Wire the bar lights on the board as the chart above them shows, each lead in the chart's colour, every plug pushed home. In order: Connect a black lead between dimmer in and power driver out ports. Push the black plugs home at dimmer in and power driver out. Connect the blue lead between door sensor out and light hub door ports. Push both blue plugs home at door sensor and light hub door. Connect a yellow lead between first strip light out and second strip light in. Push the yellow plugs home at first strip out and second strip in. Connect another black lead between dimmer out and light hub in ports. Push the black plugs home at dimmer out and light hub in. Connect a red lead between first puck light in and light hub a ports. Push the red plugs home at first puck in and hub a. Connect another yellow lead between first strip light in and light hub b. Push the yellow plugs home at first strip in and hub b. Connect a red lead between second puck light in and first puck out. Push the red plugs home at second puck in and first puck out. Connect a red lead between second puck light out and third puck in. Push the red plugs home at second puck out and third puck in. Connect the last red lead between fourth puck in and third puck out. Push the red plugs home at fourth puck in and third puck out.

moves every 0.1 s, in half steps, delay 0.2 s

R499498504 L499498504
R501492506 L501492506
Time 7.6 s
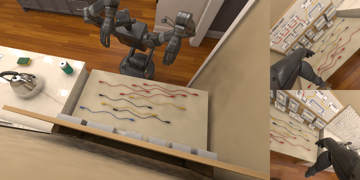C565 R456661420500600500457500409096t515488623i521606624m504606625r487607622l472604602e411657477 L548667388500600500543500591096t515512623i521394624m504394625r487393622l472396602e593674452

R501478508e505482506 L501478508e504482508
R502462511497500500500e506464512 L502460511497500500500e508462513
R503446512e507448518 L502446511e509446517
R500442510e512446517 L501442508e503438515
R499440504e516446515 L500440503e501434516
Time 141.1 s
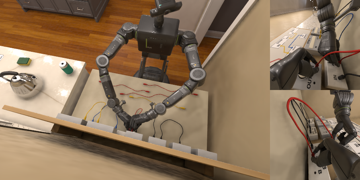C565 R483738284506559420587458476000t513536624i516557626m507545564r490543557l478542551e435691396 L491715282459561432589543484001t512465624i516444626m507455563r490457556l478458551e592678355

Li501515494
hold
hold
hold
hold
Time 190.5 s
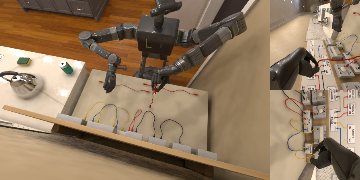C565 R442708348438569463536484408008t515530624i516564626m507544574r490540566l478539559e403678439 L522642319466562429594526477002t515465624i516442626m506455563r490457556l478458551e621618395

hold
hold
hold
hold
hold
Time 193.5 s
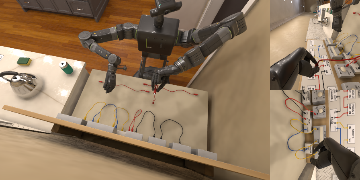C565 R442708348438569463536484408008t515530624i516564626m507544574r490540566l478539559e403678439 L522642319466562429594526477002t515465624i516442626m506455563r490457556l478458551e621618395

hold
hold
hold
hold
hold
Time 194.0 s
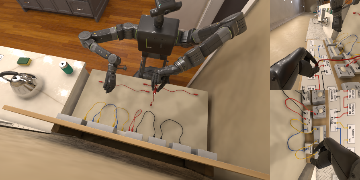C565 R442708348438569463536484408008t515530624i516564626m507544574r490540566l478539559e403678439 L522642319466562429594526477002t515465624i516442626m506455563r490457556l478458551e621618395

hold
hold
hold
hold
hold
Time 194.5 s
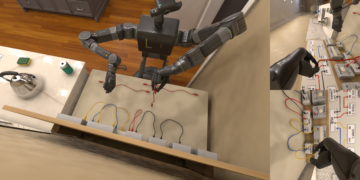C565 R442708348438569463536484408008t515530624i516564626m507544574r490540566l478539559e403678439 L522642319466562429594526477002t515465624i516442626m506455563r490457556l478458551e621618395

hold
hold
hold
hold
hold
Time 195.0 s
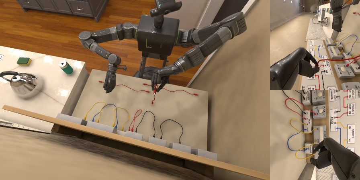C565 R442708348438569463536484408008t515530624i516564626m507544574r490540566l478539559e403678439 L522642319466562429594526477002t515465624i516442626m506455563r490457556l478458551e621618395

hold
hold
hold
hold
hold
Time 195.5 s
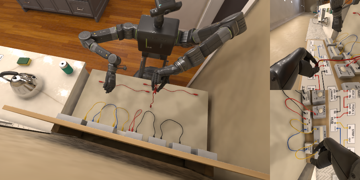C565 R442708348438569463536484408008t515530624i516564626m507544574r490540566l478539559e403678439 L522642319466562429594526477002t515465624i516442626m506455563r490457556l478458551e621618395

hold
L495494506502500501500
L489490512503500502500t501491497e494500498
L477486517505502504500e490500493
L469484521508502503500i502509497e486498492
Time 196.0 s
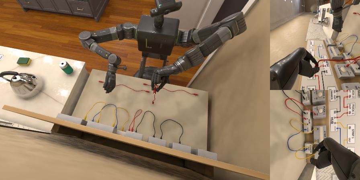C565 R442708348438569463536484408008t515530624i516564626m507544574r490540566l478539559e403678439 L522642320466562429594526478002t515465624i516442626m506455563r490457556l478458551e621618395

L461482525509502504500t500491498e478492496
L454484530508502506500t500492498m500500501r500500501l500500501
L452488534510504507500i501508497
L451490535510504507500
R503496502 L453494532510504507500
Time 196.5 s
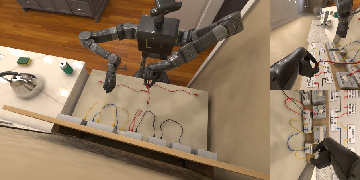C565 R442708348438569463536484408008t515530624i516564626m507544574r490540566l478539559e403678439 L512639325462565434592531478002t515466625i517443626m506455563r490457556l478458551e617617394

L453498532510502507500
L458506529511502508500
L463510525511504506500t502492498i501507498m500501501r500501500
L474512518508504506500
L485512513506502505500
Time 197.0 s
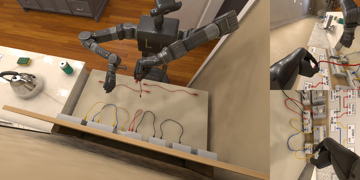C565 R442708348438569463536484408008t515530624i516564626m507544574r490540566l478539559e403677439 L499639333456568442590539479002t514466625i516443626m506455564r490457557l478458551e609614394

L502516507505496504500
L517518501502490504500
L535528497502480507500
L546540495502474507500
L560552493502470507500
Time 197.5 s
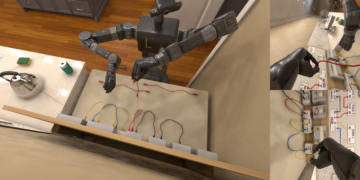C565 R442708348438569463536484408008t515530624i516564626m507544574r490540566l478539559e403677439 L498644335456569443589543484002t515466625i516442626m506456564r490458557l478458551e608615393

L570562490502466504500
L576566490500466503500
L574566491499466502500e515492527
L576568493499468502500e530510503
L577568491500468497500e540520487
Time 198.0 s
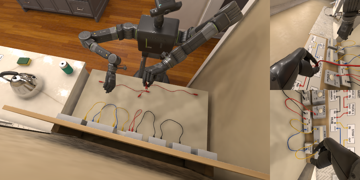C565 R442708348438569463536484408008t515530624i516564626m507544574r490540566l478539559e403677439 L514658332469568434587548508002t515466625i516442626m506456564r490458557l478458551e613610403

L578568489499470494500e541528479
L576566490500472493500e542534471
L573568490500472493500e544542466
L571566489500472490500t502492498e543550460
L571568489501474488500e543558457
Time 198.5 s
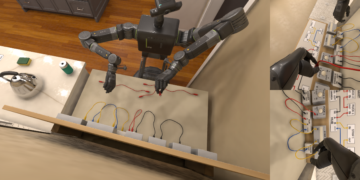C565 R442708348438569463536484408008t515530624i516564626m507544574r490540566l478539559e403677439 L534676329489569428584546531002t515466625i516442626m506456564r490458557l478458551e623616400

L571568489502474487500e543564457
L570570490502474487500e538570456
L568572489504472485500e536572457
L568570486505472484500e531576459
L567572488506474482500e525574464
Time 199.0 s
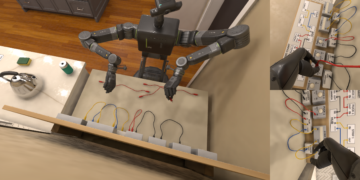C565 R442708348438569463536484408008t515530624i516564626m507544574r490540566l478539559e403677439 L553694326513570429578536550002t516466625i516442626m506456564r490458557l478458551e634631389

L565574487507474480500e519578465
L562572487509474482500e514576468
L555566487511474483500e510572470
L546556490508478486500e504564475
L533544493507482488500e499550479
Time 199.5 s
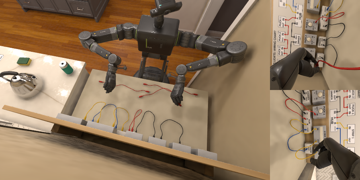C565 R442708348438569463536484408008t515530624i516564626m507544574r490540566l478539559e403678439 L570713323539570440569521569002t516466625i516442626m506456564r490458557l478458551e640651380

L524532495504488491500e498538486
L512516497e498520493
L506504499500498497500e500506497
L502496501e498500499
hold
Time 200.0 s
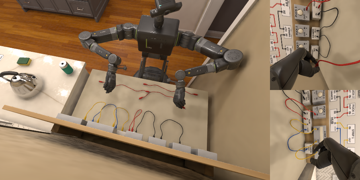C565 R442708348438569463536484408008t515530624i516564626m507544574r490540566l478539559e403678439 L577722321551569449562512578002t516466625i516442626m506456564r490458557l478458551e641662375

hold
R523502500
R549504502502500501500
R579506502502498501500
R596508503503498502500
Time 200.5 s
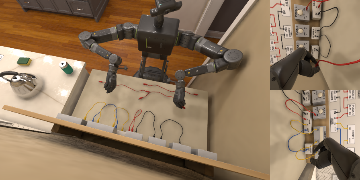C565 R445708348438569463536484408008t515530624i516564626m507544574r490540566l478539559e403677438 L577722321552568449562512578002t516466625i516442626m506456564r490458557l478458551e641662375

R604510502e552494402
R607510501503498502500e562494399 L500498503
R604512502e571498403
R604518502e579504407
R602524502502498501500
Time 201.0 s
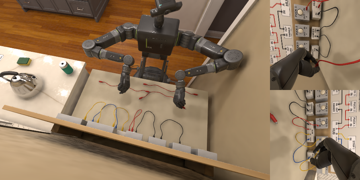C565 R469711348437569464538487409008t515530624i516564626m507544574r490540566l478539559e414677417 L577722321552569449562512578002t516466625i516442626m506456564r490458557l478458551e641662375

R599532502503498502500
R594544501504498501500
R587554501504498501500e584530443
R572568502e573536457
R558578504502498501500
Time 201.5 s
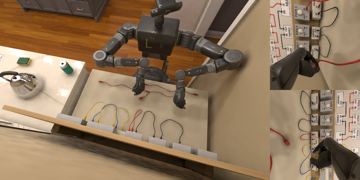C565 R494719348437569465539490409008t515530624i516564626m507544574r490540566l478539559e435680396 L577722321551569449562512578002t516466625i516442626m506456564r490458557l478458551e641662375

R538578503502498501500
R522568501502498501500
R509552502
R503536502
R498518503
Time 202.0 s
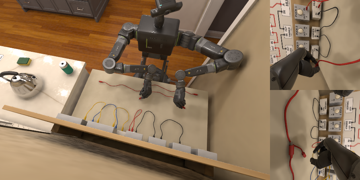C565 R506738347436569466541492409008t515530624i516564626m507544574r490540566l478539559e448691388 L577722321551569449562512578002t516466625i516442626m506456564r490458557l478458551e641662375

hold
hold
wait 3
R496498502
hold
hold
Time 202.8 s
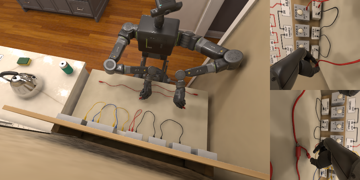C565 R506741348436569465541492409008t515530624i516564626m507544574r490540566l478539559e449694389 L577722321551569449562512578002t516466625i516442626m506456564r490458557l478458551e641662375

hold
R502510504496500509500e519498492
R505520504491500518500
R503526502492500517500
R500526503
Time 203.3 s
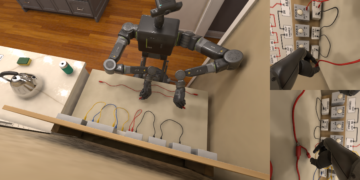C565 R506742348435567465541492409008t515530624i516564626m507544574r490540566l478539559e449694388 L577722321551569449562512578002t516466625i516442626m506456564r490458557l478458551e641662375

R498520503
R498510503
R499506502
R497504500t504499501
hold
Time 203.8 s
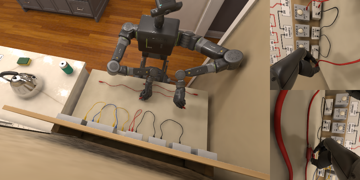C565 R506747348430561463542492409008t512531624i516564626m507544574r490540566l478539559e454696387 L577722321551569449562512578002t516466625i516442626m506456564r490458557l478458551e641662375

Rt504502501i500497500
Rt503505500i500495500
Rt504506500i501495500
Rt504507500i501493500
Rt503506500i501492500
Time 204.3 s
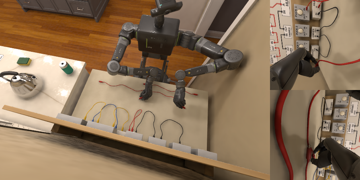C565 R506747348430561463542492409006t512532625i515562626m507544574r490540566l478539559e454697387 L577722321551569449562512578002t516466625i516442626m506456564r490458557l478458551e641662375

R495500504t503506500i501491499
R495494504501498498500t503504499i501493498
R496482502t503506498i501491497m500500498r500500498l501501499
R497468500500496497500i501492497m500500497r500500497l501501498
R498450496498490496500t501507498i501494498m500500497l501500497
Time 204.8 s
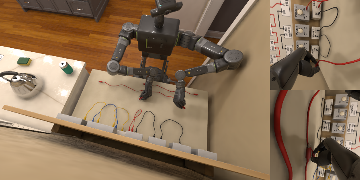C565 R506747348431561462542492410001t513535625i516559627m507544574r490540566l478539559e453696387 L577722321551569449562512578002t516466625i516442626m506456564r490458557l478458551e641662375

R497436490496486495500m500500497r500500497l500500498e470454507
R494420478493478492500e453440515
R494412468493470490500e441438525
R493422472493472490500t500507498m500500498r500501499l500501499e440452530
R495440484494478491500e452466526
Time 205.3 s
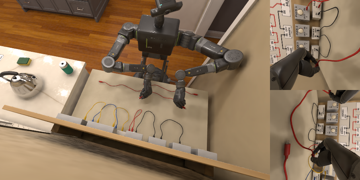C565 R506732344439563452553487416001t514535625i516558626m507544570r490540562l478540556e447687389 L577722321551569448562512578002t516466625i516442626m506456564r490458557l478458551e641662375

R496466495496486495500
hold
hold
hold
hold
